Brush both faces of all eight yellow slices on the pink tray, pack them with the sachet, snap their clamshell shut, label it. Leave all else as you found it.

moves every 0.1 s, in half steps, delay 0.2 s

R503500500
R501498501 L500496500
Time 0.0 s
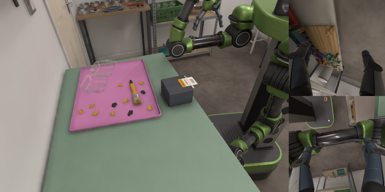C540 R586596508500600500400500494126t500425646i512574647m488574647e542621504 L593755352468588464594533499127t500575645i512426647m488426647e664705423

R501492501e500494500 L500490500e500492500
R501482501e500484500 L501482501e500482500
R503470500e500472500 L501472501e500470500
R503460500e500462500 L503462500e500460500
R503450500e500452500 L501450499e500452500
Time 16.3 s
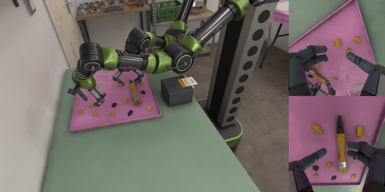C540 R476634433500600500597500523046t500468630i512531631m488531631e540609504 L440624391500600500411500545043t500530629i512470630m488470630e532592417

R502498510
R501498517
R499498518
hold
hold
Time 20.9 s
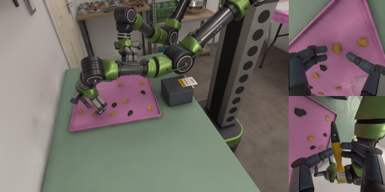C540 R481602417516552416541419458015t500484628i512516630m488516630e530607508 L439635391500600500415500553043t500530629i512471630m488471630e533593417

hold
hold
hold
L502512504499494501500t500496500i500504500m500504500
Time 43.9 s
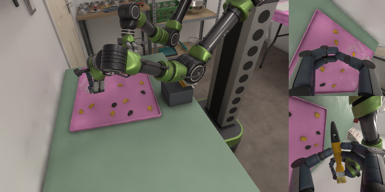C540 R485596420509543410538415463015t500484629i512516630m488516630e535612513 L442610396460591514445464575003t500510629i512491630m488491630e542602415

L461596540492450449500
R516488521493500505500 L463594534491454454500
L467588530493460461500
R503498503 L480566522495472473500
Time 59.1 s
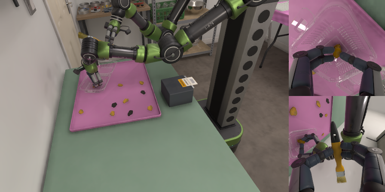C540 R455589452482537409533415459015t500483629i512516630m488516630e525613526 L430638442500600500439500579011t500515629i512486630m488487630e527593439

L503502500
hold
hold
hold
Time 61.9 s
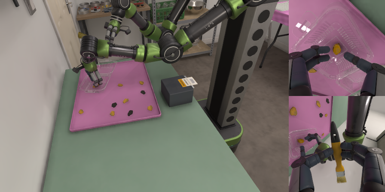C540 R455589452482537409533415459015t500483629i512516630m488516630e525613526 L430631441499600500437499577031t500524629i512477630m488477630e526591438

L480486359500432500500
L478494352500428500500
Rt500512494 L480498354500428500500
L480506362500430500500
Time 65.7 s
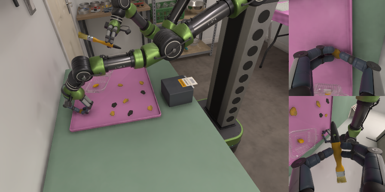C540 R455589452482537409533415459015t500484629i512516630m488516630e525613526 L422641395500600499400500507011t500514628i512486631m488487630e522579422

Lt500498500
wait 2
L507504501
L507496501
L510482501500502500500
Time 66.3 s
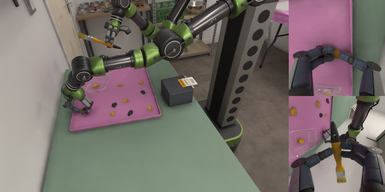C540 R455589452482537409533415459015t500484629i512516630m488516630e525613526 L422641395500600499400500507010t500514628i512486630m488487630e522579422

L516452501500512508500
R506498497 L525422499498524517500t500497499i500502499
R527506468503494497500 L539404495498540528500
R552514431505484494500 L555402493497554538500t500496498i500503499m500503499
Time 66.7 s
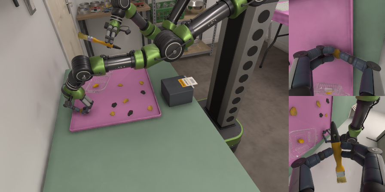C540 R455589451483537409533415459015t500484629i512516630m488516630e525613526 L423637395498600500401498510010t500514629i512487631m488487630e526585422

R574524399510478493500 L562404492498562544500m500504499
R581528385511474491500 L565406489496568548500t500495497i500504498
R585528380511474491500 L565406489496570548500
R587528382511472491500 L562406489495570550500m500504498
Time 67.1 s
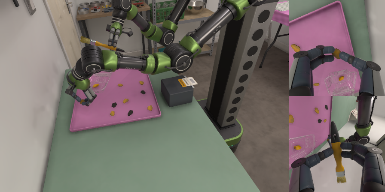C540 R463592441491540409533415459015t500484629i512516630m488516630e527611520 L431622394478598501409479537010t500514629i512487631m488487630e537598419

R588528380509472490500 L562406489495570550500
R588528380509472490500 L562408489496570548500
R588528380509472490500 L562408489498570550500
R586526386511474491500 L559410489498568547500
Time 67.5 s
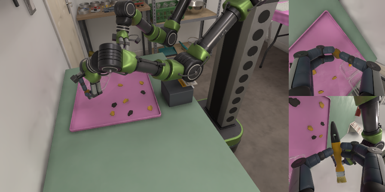C540 R477597422507546411535416459015t500484629i512516630m488516630e530608510 L440608392455589511438460567010t500514629i512487631m488488630e544603413

R564520415508480494500 L543430491499552537500
hold
R518504484 L511480500
L504492504500506503500
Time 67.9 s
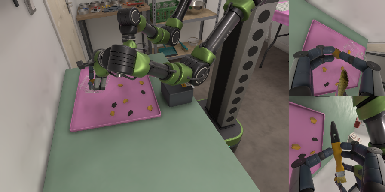C540 R489601405520550416537416459015t500484629i512516630m488516630e532602502 L448595390442577526473451583010t500514629i512487631m488488630e547601406

hold
hold
R480492498
R460486493497498500500
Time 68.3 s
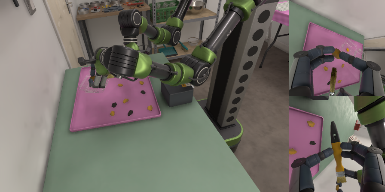C540 R491602403522550416537416459015t500484629i512516630m488516630e532602501 L448594391441575529478450584010t500514629i512487631m488488630e547601406

R453488495
R462494497
R473496497
R480492495
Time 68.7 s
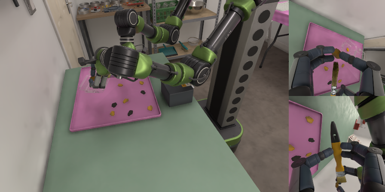C540 R485600402523549416537416460015t500484629i512516630m488516630e529599500 L448594390441575529478450584010t500514629i512487631m488487630e547601406

R484490494500502500500
R483488492
R483488492
R484490494
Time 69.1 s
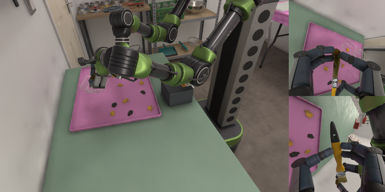C540 R482599401522549416537416461015t500484629i512516630m488516630e527596499 L448594390441575529478450584010t500514629i512487631m488487630e547601406

R494494500
R507502507
R516506512
R520508513
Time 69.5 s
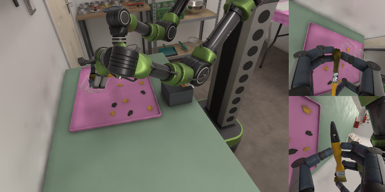C540 R479598400522549416537416460015t500484629i512516630m488516630e525594498 L448594390441575529478450584010t500514629i512487631m488487630e547601406

R520508513
R519508512
R510504507
R497496500
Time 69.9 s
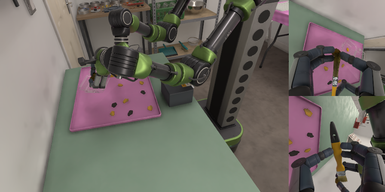C540 R482600401522549416537416460015t500484629i512516630m488516630e527597500 L448594391441575529478450584010t500514629i512487631m488487630e547601406

R488490495
R483488492
R483486492
R484488494
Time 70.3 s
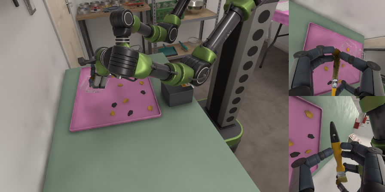C540 R482600401522549416537416460015t500484629i512516630m488516630e527596499 L448594390441575529478450584010t500514629i512487631m488487630e547601406

R496494499
R507502507
R519508512
R523510516
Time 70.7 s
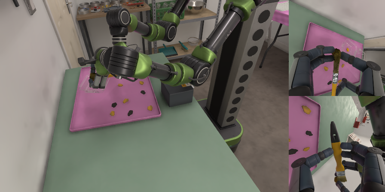C540 R480598400522549416537416460015t500484629i512516630m488516630e526594498 L448594390441575529478450584010t500514629i512487631m488487630e547601406

R526510516
R528512517
R539512520
R543514524499498501500
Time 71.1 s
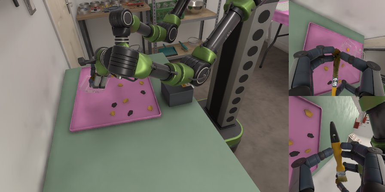C540 R483600402522549416537416460015t500484629i512516630m488516630e528598500 L448594391441575529478450584010t500514629i512487631m488487630e547601406

R521534527496492513500
R486556533494484527500
R458576537490478537500
R445584539489474542500
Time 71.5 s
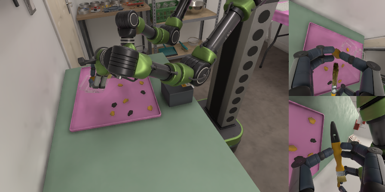C540 R488604405522549416540417462015t500484629i512516630m488516630e532604504 L448594390441575529478450584010t500514629i512487631m488487630e547601406

R439588539489474544500
R439580537489476544500
R441546517491484533500
R446506494
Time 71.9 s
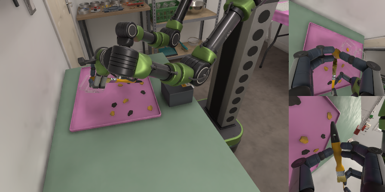C540 R479617411523549416562426474015t500484629i512516630m488516630e533610511 L448594391441575529478450584010t500514629i512487631m488487630e547601406

R462480482
R477474481
R487480488500500500500
R487482491
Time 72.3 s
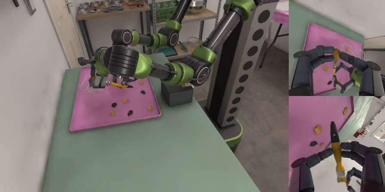C540 R471620410522549416571433480015t500484629i512516630m488516630e530608510 L448594390441575529478450584010t500514629i512487631m488487630e547601406

R486486492500500500500
R484486491
R484488491
R487488493
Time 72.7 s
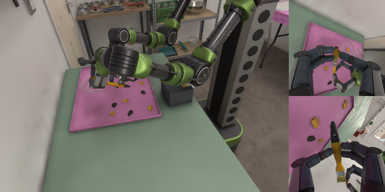C540 R468617408522549416571433480015t500484629i512516630m488516630e527605508 L448594391441575529478450584010t500514629i512487631m488487630e547601406

R496492499
R507500507
R516504512
R520508513
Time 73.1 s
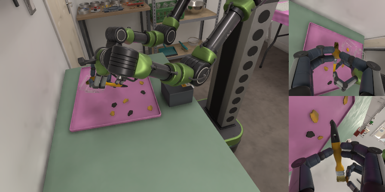C540 R466616407522549416571433480015t500484629i512516630m488516630e526603508 L448594390441575529478450584010t500514629i512487631m488487630e547601406

R520508513
R519508512
R510502507
R497496500
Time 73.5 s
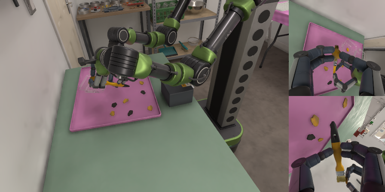C540 R469617408522549416571433479015t500484629i512516630m488516630e529606509 L448594391441575529478450584010t500514629i512487631m488487630e547601406

R488490495
R483488492
R483488492
R484488494
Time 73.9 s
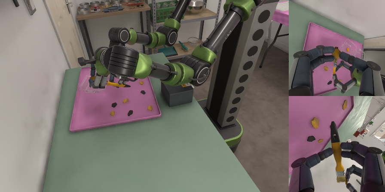C540 R469617408522549416571433480015t500484629i512516630m488516630e528605509 L448594390441575529478450584010t500514629i512487631m488487630e547601406

R496494499
R509500505
R519508512
R525510515
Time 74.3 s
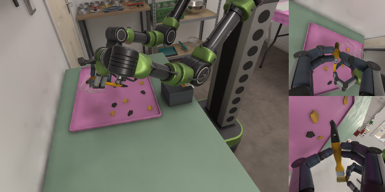C540 R466616407522549416571433480015t500484629i512516630m488516630e527603508 L448594390441575529478450584010t500514629i512487631m488487630e547601406

R526510516
R528512517
R531520523
R531528528
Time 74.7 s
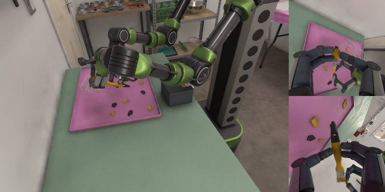C540 R470618409522549416571433479015t500484629i512516630m488516630e529607510 L448594391441575529478450584010t500514629i512487631m488487630e547601406

R527526524
hold
hold
hold
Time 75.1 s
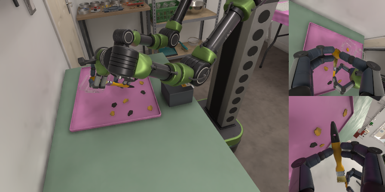C540 R474622412522549416571433479015t500484629i512516630m488516630e533611513 L448594391441575529478450584010t500514629i512487631m488487630e547601406

Lt500494497m500504499
hold
hold
R500500503
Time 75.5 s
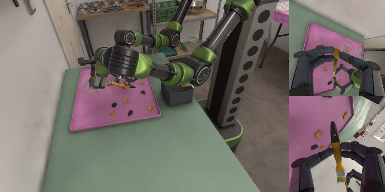C540 R475622412522549416571433480015t500484629i512516630m488516630e533612513 L448594390441575529478450584010t500514629i512487631m488487630e547601406

Re499488501 Le501490501
Re502478504 L501500501e504482504
Re504470504 Le507474507
Re506464505 Le509470508
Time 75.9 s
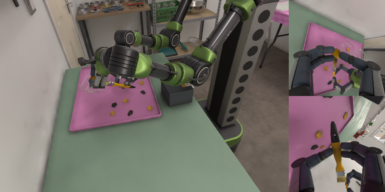C540 R474623412522549416571433480015t500484629i512516630m488516630e533611514 L448594390441575529478450584010t500513629i512487631m488487631e547600406

Re506460505 Le509466508
Re506456505 Le510464509
Re506456505 L502498504e510464509
R503498503e506458505 Le509464508
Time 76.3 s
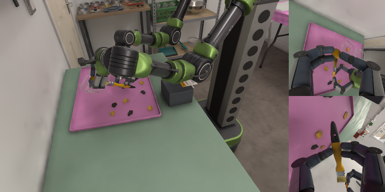C540 R474622412522549416571433480015t500484629i512516630m488516630e535605515 L448594390441575529478450584010t500513629i512487631m488487631e549595407

Re504464504 Le506468505
Re501470501 Le504474504
L503496503
hold
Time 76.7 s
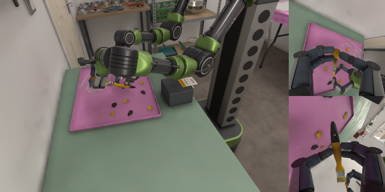C540 R474622413522549416571433480015t500484629i512516630m488516630e536599516 L448594391441575529478450584010t500513629i512487631m488487631e550590409

L501496501
hold
hold
hold
R509478543500508492500 L488520546495494485500
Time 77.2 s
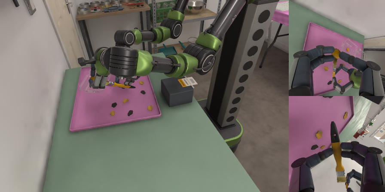C540 R474623412522549416571433479015t500484629i512516630m488516630e536598516 L448594390441575529478450584010t500513629i512487631m488487631e551590409

R515458584501516482500 L471544588489488468500
R519442621500522473500 L457564626484484455500
R521436634502524469500t500512493i500490495m500490495 L454570639481482450500
R524434636501524466500 L454572642481482450500
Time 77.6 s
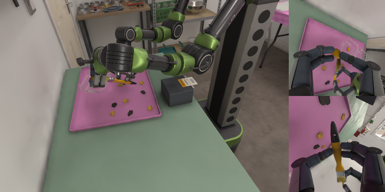C540 R476618422520548415565428474015t500484629i512516630m488516630e538602521 L445600400450583523468457585010t500513629i512486631m488487631e548591415

R526436635501524466500 L454574639481480450500
R526436635501524466500 L452574638481480450500
R525438629502522469500 L452574638481480450500
R518454595502516477500 L456578631482482454500
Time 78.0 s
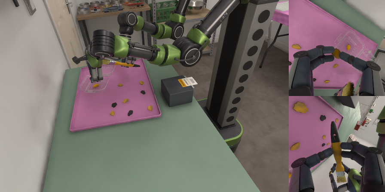C540 R479608443516546412547418466015t500484629i512516630m488516630e542607531 L437612421474596511450477584010t500513629i512486631m488487631e539588427

R511472556 L461582616484484458500
L475584580487490472500
R505496507500500497500 L488580543
L499572516
